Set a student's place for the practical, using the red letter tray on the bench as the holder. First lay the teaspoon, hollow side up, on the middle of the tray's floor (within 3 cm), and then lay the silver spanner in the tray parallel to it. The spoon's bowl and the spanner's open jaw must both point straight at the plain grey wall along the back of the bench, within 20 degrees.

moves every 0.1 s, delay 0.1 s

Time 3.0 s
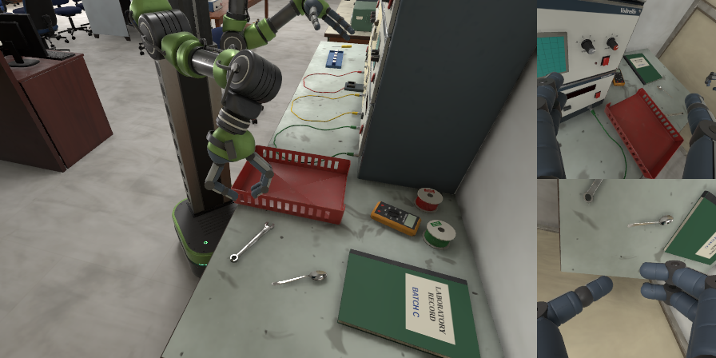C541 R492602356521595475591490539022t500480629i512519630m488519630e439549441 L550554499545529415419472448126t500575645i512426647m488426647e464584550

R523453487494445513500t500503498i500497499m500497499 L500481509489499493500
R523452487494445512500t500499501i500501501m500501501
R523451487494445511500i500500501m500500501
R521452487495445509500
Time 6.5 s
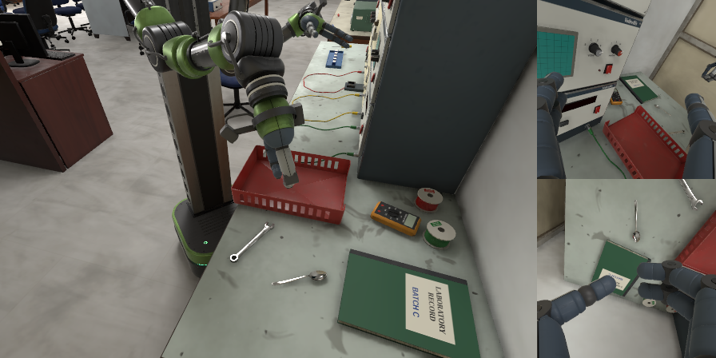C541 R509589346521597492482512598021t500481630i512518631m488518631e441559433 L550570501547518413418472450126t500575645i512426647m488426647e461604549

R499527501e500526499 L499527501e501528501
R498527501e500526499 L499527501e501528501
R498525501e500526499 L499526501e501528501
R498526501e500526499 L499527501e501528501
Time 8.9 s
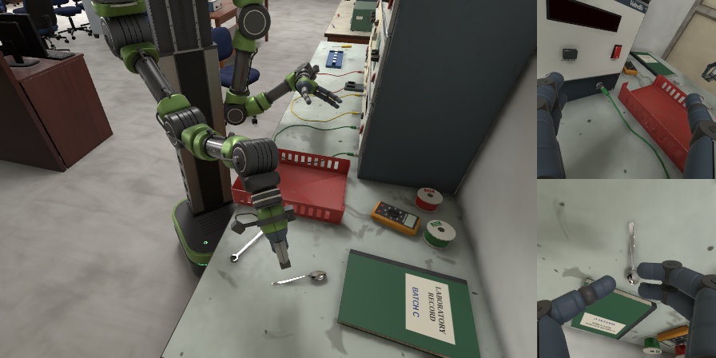C541 R508645346521597492482512598021t500481630i512518631m488518631e441614433 L550626501547518413418472450126t500575645i512426647m488426647e461659549

R499525501e500526500 L499525501e501527501
R499523501e501525499 L499523501e502527501
R499519501e501523499 L499519501e504528501
R500514501e501518499 L499515501e504522501
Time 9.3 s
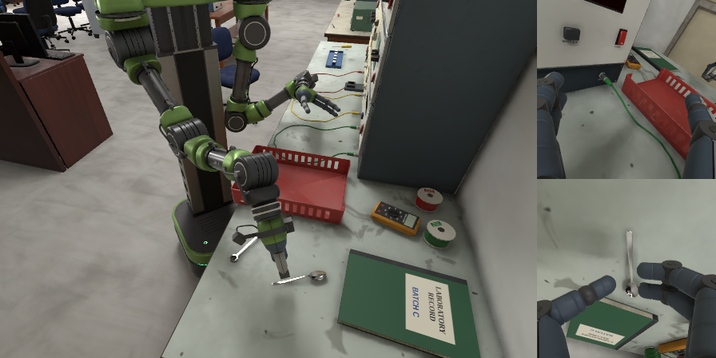C541 R508654347521598492482511598021t500481630i512518631m488518631e441622433 L550634502547518413418472450126t500575645i512426647m488426647e462668549

R500509501e501511499 L500510501e503514501
Le501506501
R499502501
L499501500
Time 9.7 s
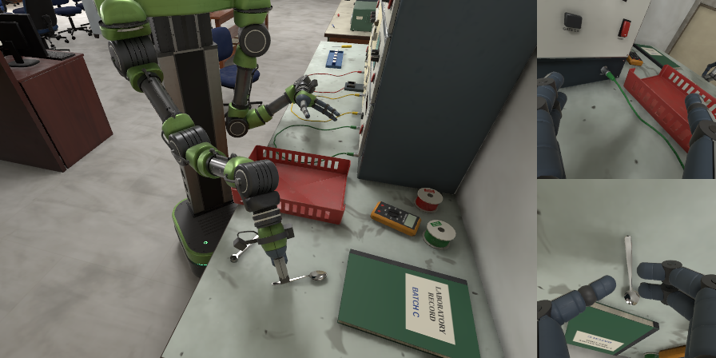C541 R509656347521597492482512598021t500481630i512518631m488518631e441625433 L550636502547518413418472450126t500575645i512426647m488426647e463671549

hold
hold
L499500501
hold
R499502501501500501500
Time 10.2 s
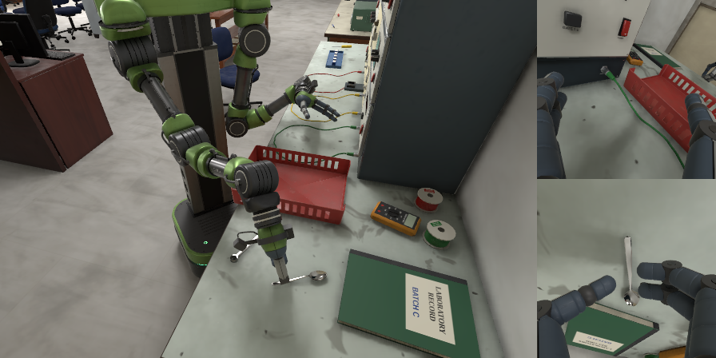C541 R509656347521598492482511598021t500481630i512518631m488518631e441625433 L550637501547518413418472450126t500575645i512426647m488426647e462671549

R500509500503500502500
R501515500506500504500
R502520499508499506500
R502521500508499507500
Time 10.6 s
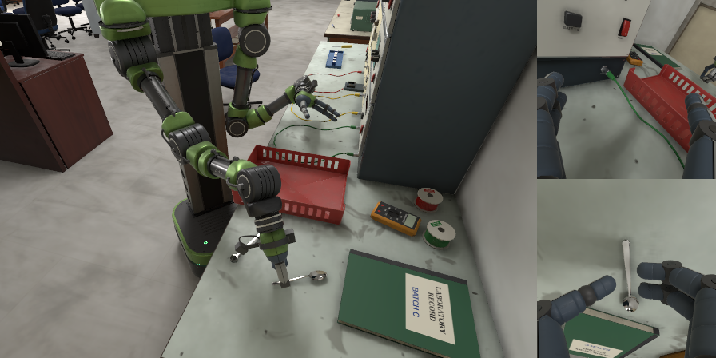C541 R509661346517599498481505598021t500481630i512518631m488518631e442621431 L550637502547518413418472450126t500575645i512426647m488426647e462671549

R501521501506499505500
R500519501
R499516501
R499511501
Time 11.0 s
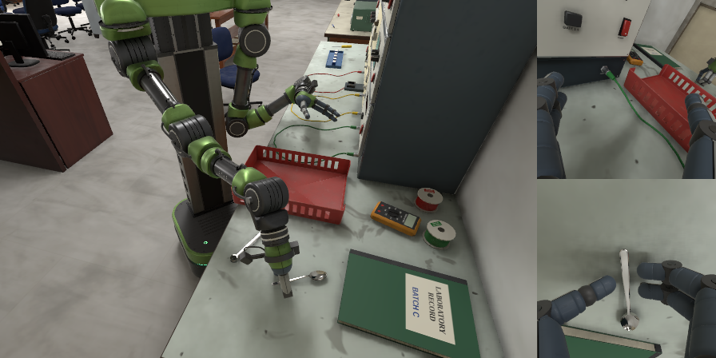C541 R510668346512599503480499598021t500481630i512518631m488518631e444614429 L550637501547518413418472450126t500575645i512426647m488426647e462671549

hold
R499502501
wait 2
R499501501
R499503501
hold
